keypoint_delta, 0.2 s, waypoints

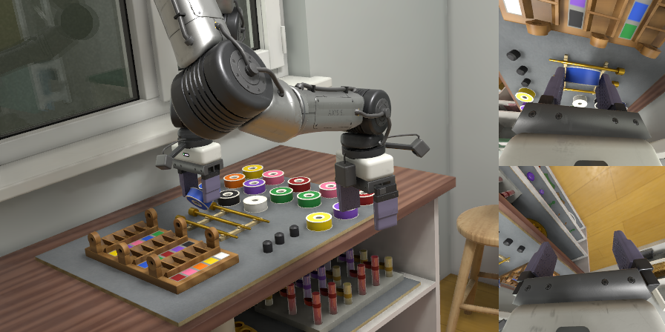R 150 481 1165, 0 100 0, 44 -1 -90, 94. L -148 516 1430, -1 100 -1, -72 0 70, 53. Camera 628, -3 31 95, 100 10 0

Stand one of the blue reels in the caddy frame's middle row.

R500500500 L482500495475496466467497475
